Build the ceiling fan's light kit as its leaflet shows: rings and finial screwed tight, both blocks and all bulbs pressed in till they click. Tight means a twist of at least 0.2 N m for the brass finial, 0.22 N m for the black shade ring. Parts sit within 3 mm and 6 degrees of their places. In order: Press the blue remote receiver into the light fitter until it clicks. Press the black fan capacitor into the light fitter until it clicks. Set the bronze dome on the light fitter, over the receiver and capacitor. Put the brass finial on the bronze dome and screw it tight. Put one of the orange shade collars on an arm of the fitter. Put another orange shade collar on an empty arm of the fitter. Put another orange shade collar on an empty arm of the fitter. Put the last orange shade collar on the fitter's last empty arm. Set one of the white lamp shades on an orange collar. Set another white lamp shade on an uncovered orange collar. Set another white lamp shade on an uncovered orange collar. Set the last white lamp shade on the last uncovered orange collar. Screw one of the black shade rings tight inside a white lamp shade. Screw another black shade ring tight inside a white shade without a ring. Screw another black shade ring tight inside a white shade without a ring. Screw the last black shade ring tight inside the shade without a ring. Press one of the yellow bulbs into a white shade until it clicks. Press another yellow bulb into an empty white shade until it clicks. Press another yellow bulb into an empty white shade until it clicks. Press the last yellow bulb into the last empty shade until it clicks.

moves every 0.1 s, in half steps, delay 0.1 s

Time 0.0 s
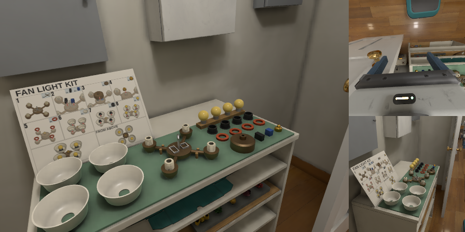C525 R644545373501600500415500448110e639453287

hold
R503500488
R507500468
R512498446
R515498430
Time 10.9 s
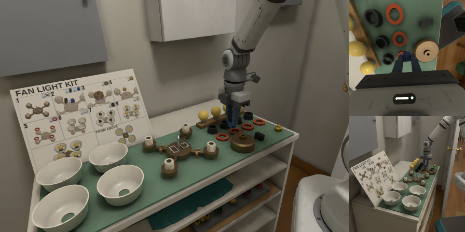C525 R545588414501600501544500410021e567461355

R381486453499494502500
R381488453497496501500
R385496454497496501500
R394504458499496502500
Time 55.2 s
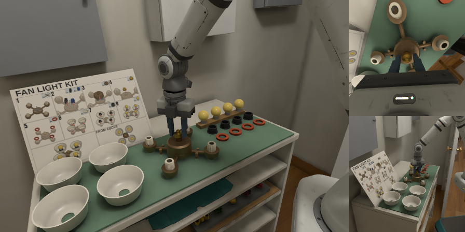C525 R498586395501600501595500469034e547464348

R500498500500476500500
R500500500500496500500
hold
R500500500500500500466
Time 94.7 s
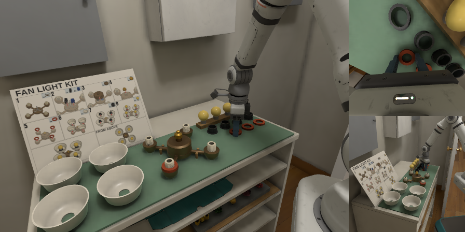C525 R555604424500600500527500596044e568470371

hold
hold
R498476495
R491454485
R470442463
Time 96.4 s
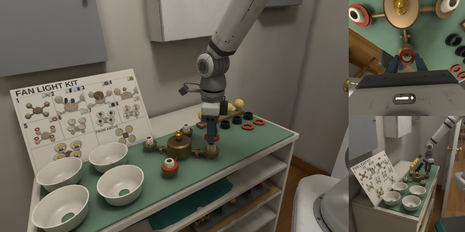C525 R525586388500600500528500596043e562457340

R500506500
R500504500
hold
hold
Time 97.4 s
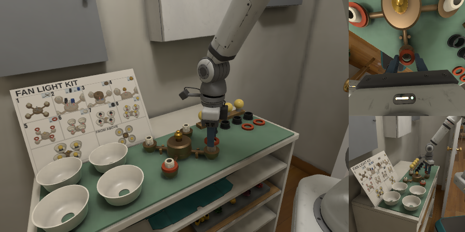C525 R525590388500600501528500596043e560458342

R500524500
R500528500
R500524500
R500518500
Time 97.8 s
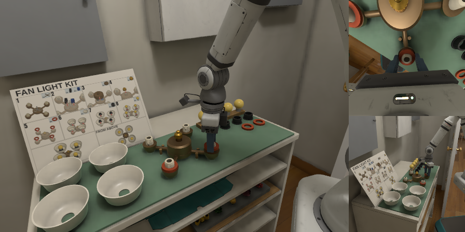C525 R525595388500600500528500596044e558459345

R502510501
R500504500
R500502500500500500505
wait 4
R500502500500500500513
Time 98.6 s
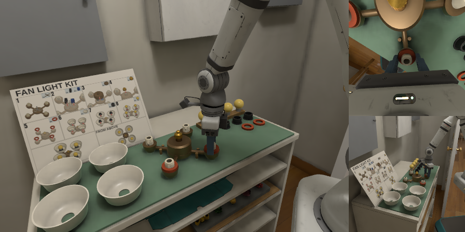C525 R525597388500600500528500596047e557460347

hold
hold
hold
hold
hold
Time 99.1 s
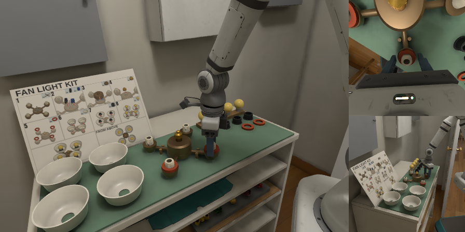C525 R525597388500600500528500596060e556461347

R500472500
R507446505
R533440525
R560452552
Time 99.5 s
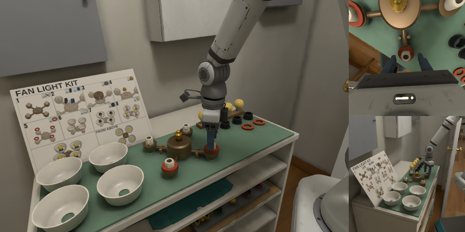C525 R526590389500600501528500596060e560458344

R579474574500502500500
R589494582
R594504584
R596506585
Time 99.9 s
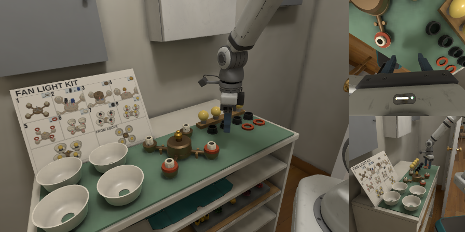C525 R544585404499600500529500596060e568457345

R596506585501502498500
R595506587
R595506587501502498500
R594508584
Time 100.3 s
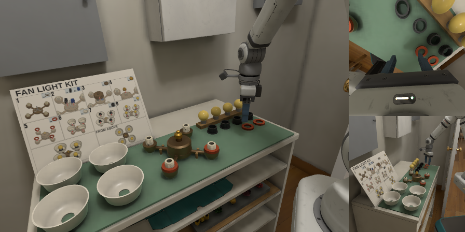C525 R564586423499600500530500595060e575461356

R591512581
R581520574501502498500
R557530551
R528534525
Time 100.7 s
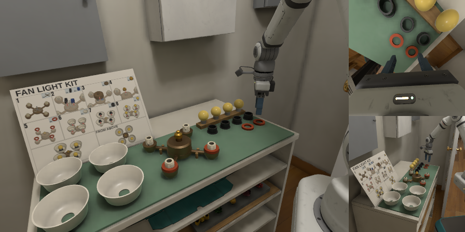C525 R582589439499600500532500595060e582467368

R509524508
R501512503
hold
R500502500
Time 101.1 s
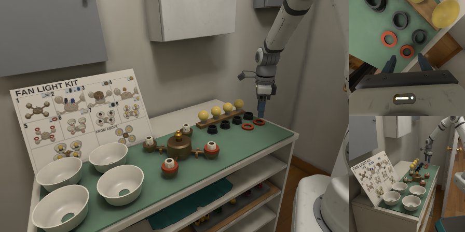C525 R584593441500600500532500595060e584471373

hold
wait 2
R500522500
R502544501
R502550501
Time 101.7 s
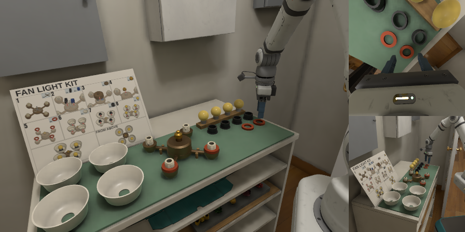C525 R584595441500600500531500595060e584472374

R501540498
R499522497
R500508500
hold
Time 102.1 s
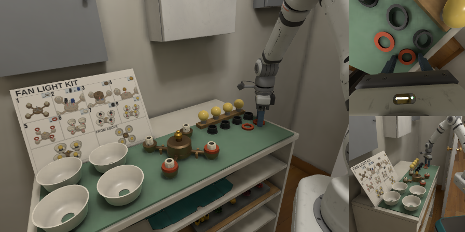C525 R585604441500600500531500595060e584475379

hold
R500500500500500500483
hold
hold
hold
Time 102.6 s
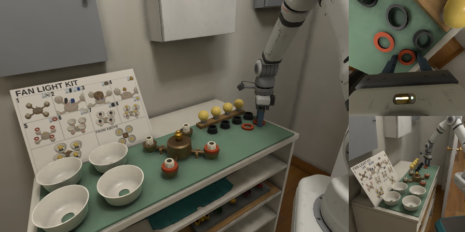C525 R585604441500600500531500595053e584476379

hold
hold
R500500500500500500497
hold
R500500500500500500490
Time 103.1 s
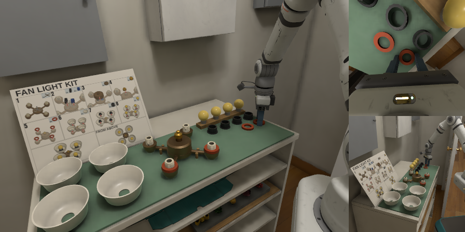C525 R585604441500600500531500595043e584476379

hold
R500500500500500500503
hold
hold
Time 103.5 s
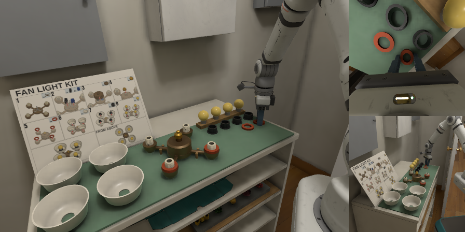C525 R585604441500600500531500595036e584476379

R500500500500500500519
hold
hold
hold
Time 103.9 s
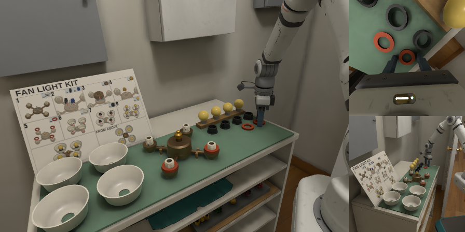C525 R585604441500600500531500595060e584476379

hold
hold
R500468500
R500442500
R501444498
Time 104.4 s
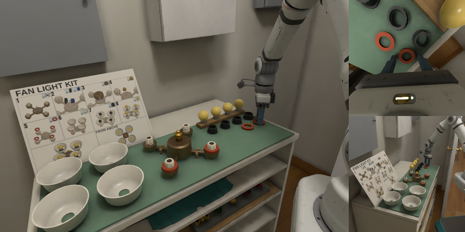C525 R585600441500600500531500595060e584474378

R501464498
hold
R500498500
R500504500
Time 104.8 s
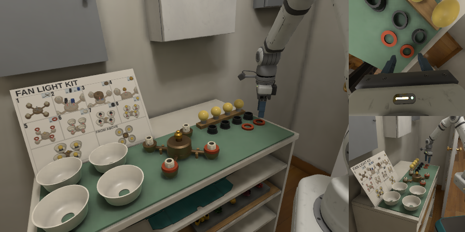C525 R585593440500600500532500595060e584471373

R501504503
hold
R500500500
hold
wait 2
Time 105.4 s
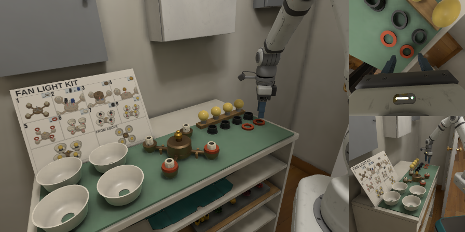C525 R585594441500600500532500595060e584471373

R500520500500502500500
R498542499
R498548499
R500540500
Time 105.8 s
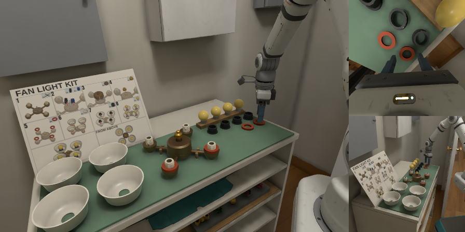C525 R584600441500600500532500595060e584473376

R501522498
hold
hold
hold
R500500500498500499482
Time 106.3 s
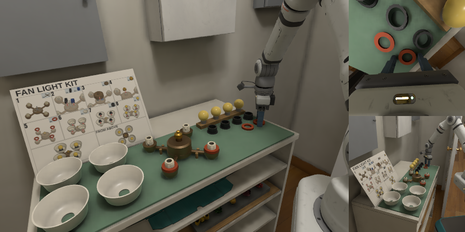C525 R585604440500600500532500595060e584475379

hold
hold
hold
hold
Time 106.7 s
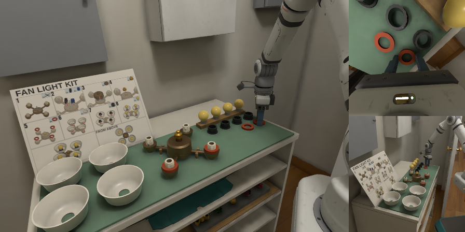C525 R585604440500600499532501595046e584476379

hold
hold
hold
R494474499
R480448496
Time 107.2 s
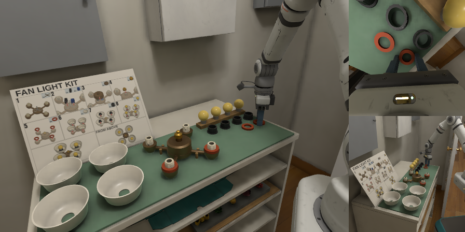C525 R584603440500600499532501595043e584476379

R445438487
R409448478
R387462473
R382470471
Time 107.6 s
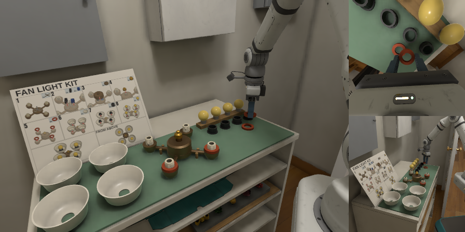C525 R570591437501600500532500595043e578470371

R380474470
R377476471
R377478471
R377478471
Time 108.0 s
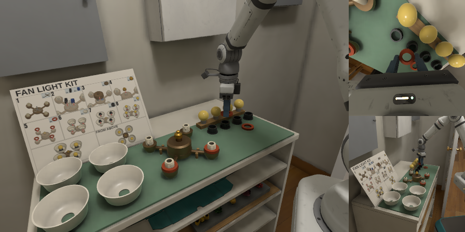C525 R544586431501600500532500595043e567467365

R377476471
R379478472
R386492472
R397508475
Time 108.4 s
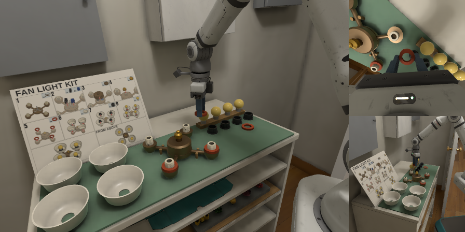C525 R518581425501600500532500595043e556467361

R433520484
R473526493
R496522498
R500516500
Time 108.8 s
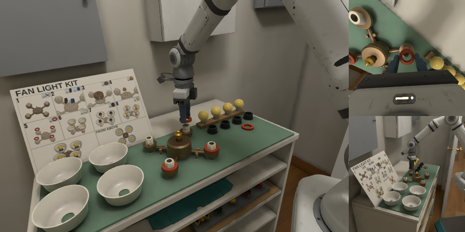C525 R506586422501600500532500595043e549470362

R500510500
R502506501
R502504501
R500502500
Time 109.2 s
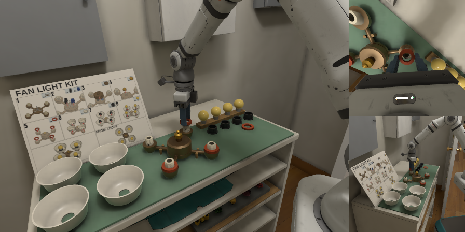C525 R506588422501600500532500595043e548471363

hold
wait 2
R500504500
R498508499
R498514499
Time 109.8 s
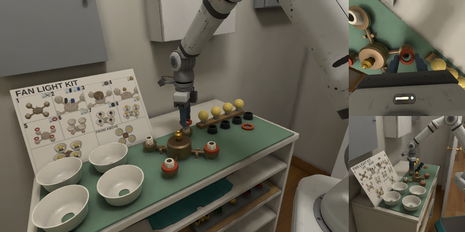C525 R506588422500600500532500595043e548472363

R500518500
R503522499
R503526499
R500528500
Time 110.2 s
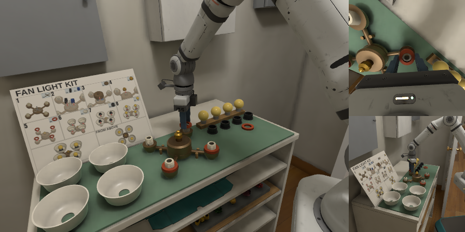C525 R506592422500600500532500595043e547473364

R500520500
R500510500
hold
hold
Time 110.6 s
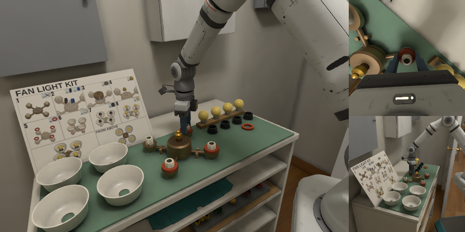C525 R506596422500600500532500595046e545475366

R500500500502500501514
hold
hold
hold
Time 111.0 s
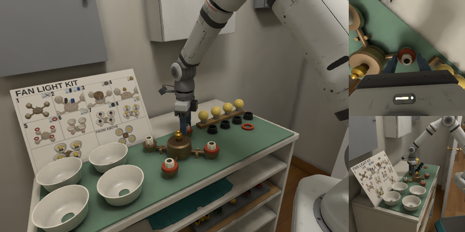C525 R506596422500600501532499595058e545475366

hold
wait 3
R500472500
R506446501
R539436506
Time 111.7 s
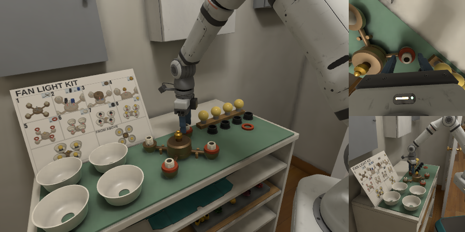C525 R506593422500600500532500595060e546474365

R576444511
R606468517497500501500
R619492521
R625506524500498500500
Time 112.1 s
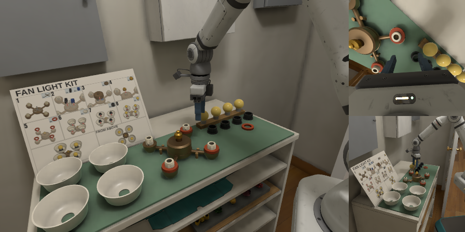C525 R524583425499600500532501595060e556467361

R626506522501498498500
R627506520501498498500
R625510519
R618520519
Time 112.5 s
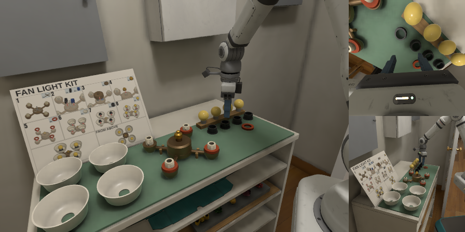C525 R551585429499600500531501595060e568465362

R604528517499498497500
R569536512
R532540507
R508528501
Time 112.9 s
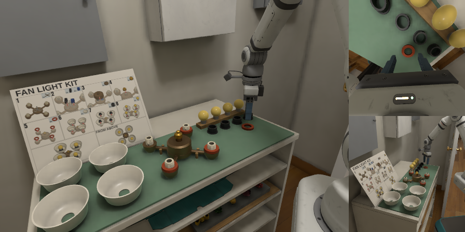C525 R569591432499600499530501595060e577466366

R502514501
R500504500
hold
hold
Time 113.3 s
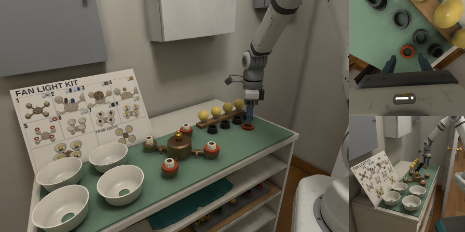C525 R570594432500600499530501595060e577468369

hold
hold
R499520502502500501500
R501540503
R502546501
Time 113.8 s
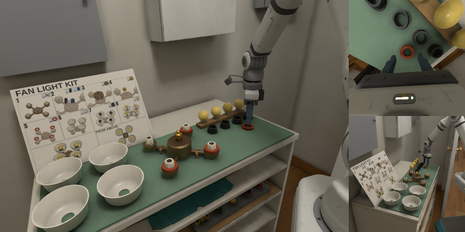C525 R570596432500600500530500595060e577469370

R500538500
R498522499
R500508500
hold
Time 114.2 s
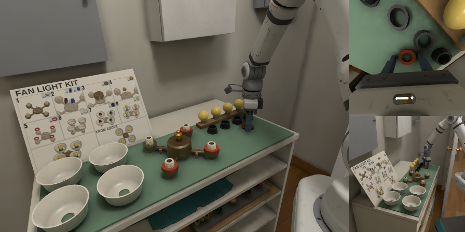C525 R570604432500600500530500595060e576472375

hold
R500500500500500500482
hold
hold
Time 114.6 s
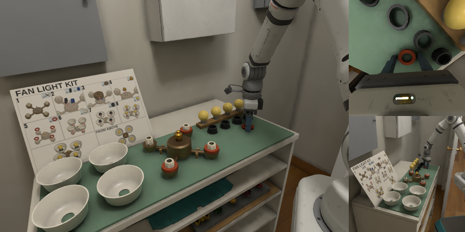C525 R570604432500600500530500595056e576472375

hold
hold
hold
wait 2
R494474499
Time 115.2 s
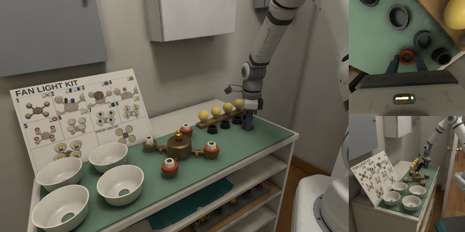C525 R570604432500600500530500595043e576472375

R483450495
R451442483
R418452473
R393464469500498500500
